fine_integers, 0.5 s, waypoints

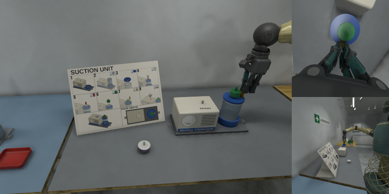R 609 -415 191, 0 1 -100, 92 -38 0, 8. Base. Camera 164 290 597, 77 -36 -54, -43 -90 -1
60892,-41473,19055,-26059,-17398,-111,770,0,0,0

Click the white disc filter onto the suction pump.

60754,-41353,19433,-26260,-17073,29,1593,1,0,4
